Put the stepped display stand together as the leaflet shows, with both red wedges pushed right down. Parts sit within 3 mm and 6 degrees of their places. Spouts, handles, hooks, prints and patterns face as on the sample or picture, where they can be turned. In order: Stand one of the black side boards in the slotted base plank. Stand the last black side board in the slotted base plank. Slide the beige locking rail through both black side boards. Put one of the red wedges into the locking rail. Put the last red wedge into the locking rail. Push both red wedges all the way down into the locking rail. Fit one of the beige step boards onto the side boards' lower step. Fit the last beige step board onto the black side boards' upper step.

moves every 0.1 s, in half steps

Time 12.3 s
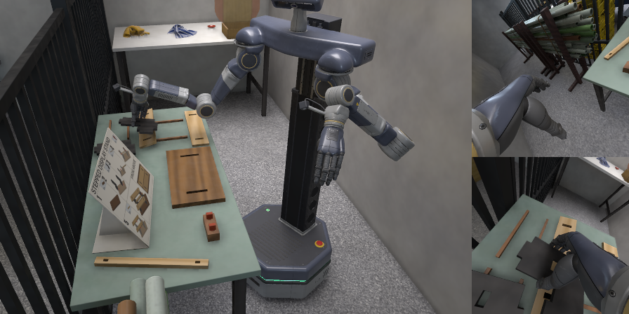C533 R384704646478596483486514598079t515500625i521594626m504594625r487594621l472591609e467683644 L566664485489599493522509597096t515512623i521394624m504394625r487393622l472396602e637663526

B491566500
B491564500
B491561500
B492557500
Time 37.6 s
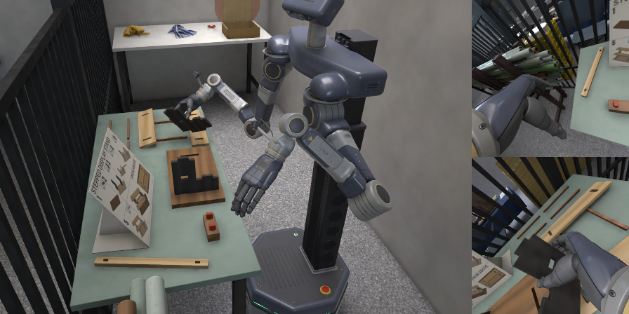C533 R437694635473540413416535542079t514501626i521595626m504596626r487596622l472596607e525698621 L508664454487599500567509574096t515512623i521394624m504394625r487393622l472396602e591663451

R504492446480476520500t503540497m500491501
R504492446480476520500
R502492445480476520500
R502492445480476520500
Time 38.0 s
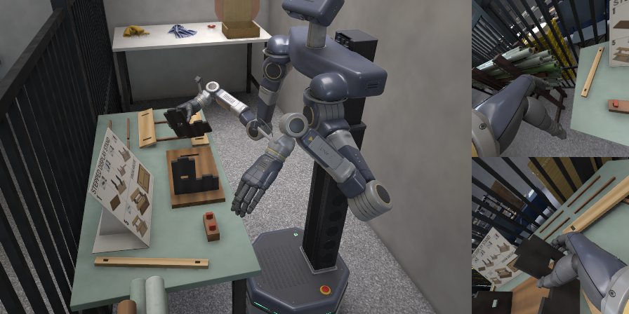C533 R438692622485523404406526521079t515502626i521595626m504596627r487596622l472596607e527699619 L508664454487599500567509574096t515512623i521394624m504394625r487393622l472396602e591663451

R502492445480476520500
R502492445482476521500
R502492445482476521500
R502492445482476519500
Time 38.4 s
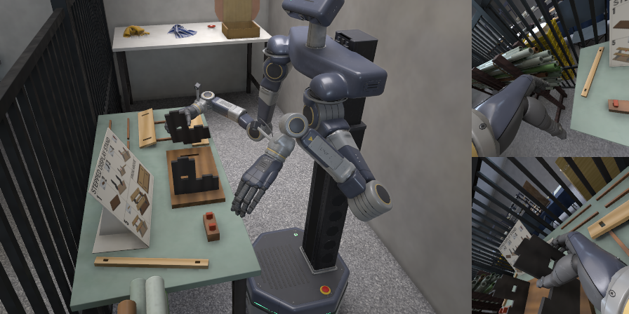C533 R438690609500508400401512500079t515502626i521595626m504596627r487596622l472596607e527699618 L508664454487599500567509574096t515512623i521394624m504394625r487393622l472396602e591663451

R502496448482478519500
R502502453483480517500
R502510463488484513500
R502518475491488508500
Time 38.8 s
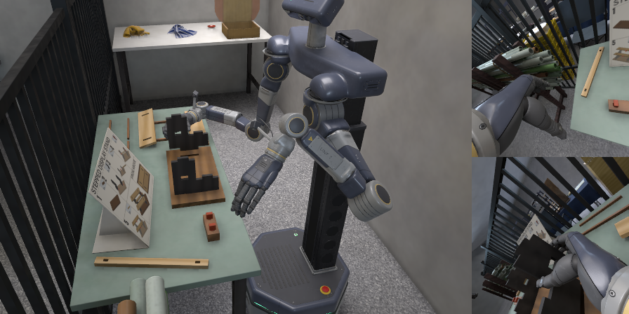C533 R439691600514498401401500486079t515501626i521595626m504596627r487596622l472596607e525699617 L508664453487599500567509574096t515512623i521394624m504394625r487393622l472396602e591663451

R502520487495494504500
R502516496
R501510502
hold
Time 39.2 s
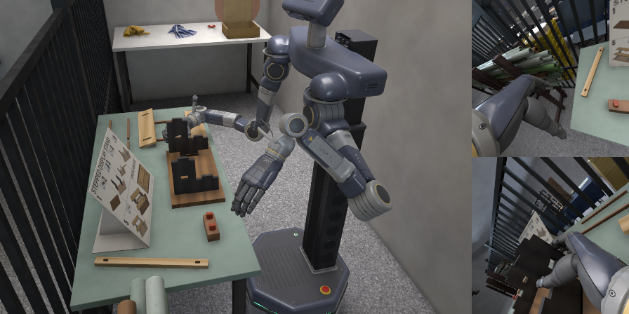C533 R439694599516497401401498484079t515501626i521595626m504596627r487596622l472596607e524698617 L508664454487599500567509574096t515512623i521394624m504394625r487393622l472396602e591663451

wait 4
R501498502
hold
hold
R501502502
R501504502499500498500
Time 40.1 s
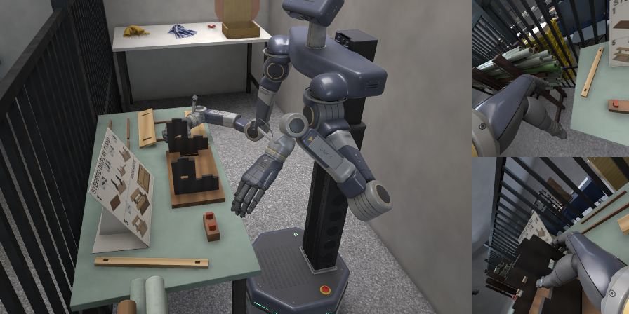C533 R439694599516497401401499484079t515501626i521595626m504596627r487596622l472596607e524698617 L508664453487599500567509574096t515512623i521394624m504394625r487393622l472396602e591663451

R502508499497500497500t504540497i499474501r500491501
R502510499
R503514500
R501516502
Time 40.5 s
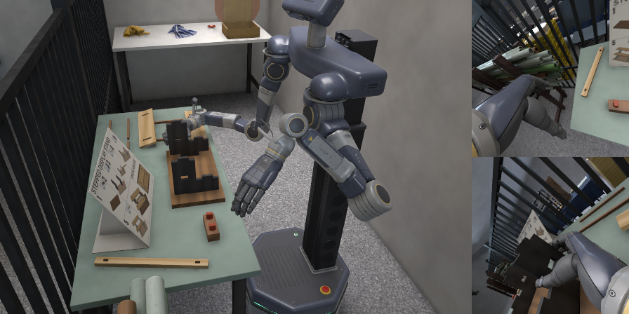C533 R439697599516496401401500484079t517501626i520595627m503596627r487595622l472596607e524698617 L508664453487599500567509574096t515512623i521394624m504394625r487393622l472396602e591663451

R501516502
R504516502t500540496i500473500r501493501
R506514500
R504510502
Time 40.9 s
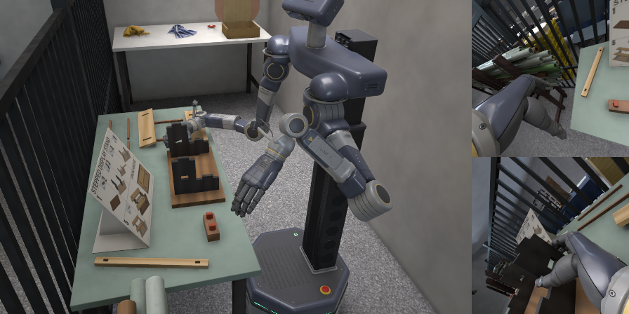C533 R439700599515496401401500485079t518501626i520595626m503595627r487595623l472596607e524698617 L508664454487599500567509574096t515512623i521394624m504394625r487393622l472396602e591663451

R501504502t498540496i500474500r501494500
hold
hold
R500496500
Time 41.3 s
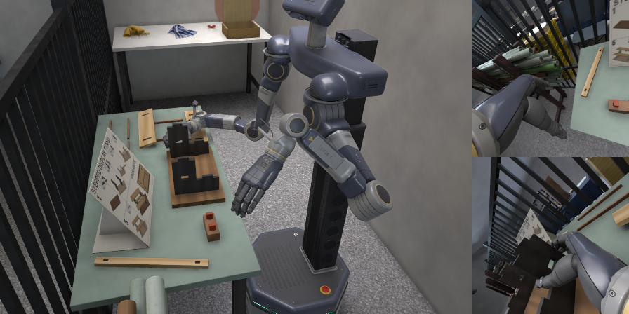C533 R439701599515496401401500485079t516500626i521594626m504595627r488595622l472596607e524698617 L508664453487599500567509574096t515512623i521394624m504394625r487393622l472396602e591663451

R501492502
R501486502
R501478502
R501474502
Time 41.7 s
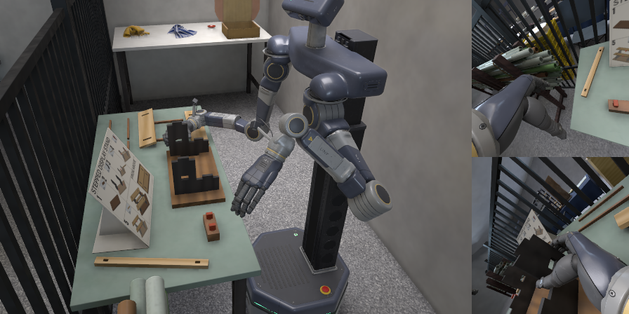C533 R439697599516496401401500484079t515500626i521594626m504595627r487595622l472596607e524698617 L508664454487599500567509574096t515512623i521394624m504394625r487393622l472396602e591663451

R501476502
R501482502
R503488500
hold
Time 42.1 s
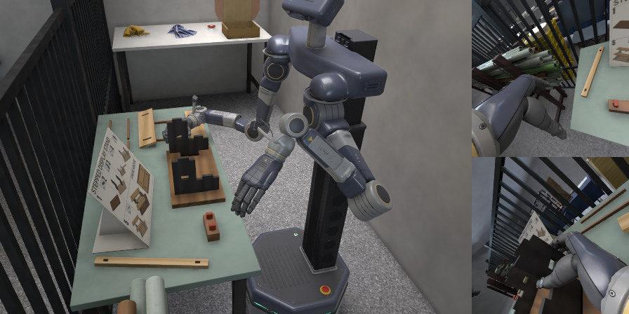C533 R439694599516496401401500484079t514500626i521594626m504595627r487595622l472596607e525698617 L508664453487599500567509574096t515512623i521394624m504394625r487393622l472396602e591663451

hold
R501498502
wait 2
R501500502499502498500
R500504500
R500506500
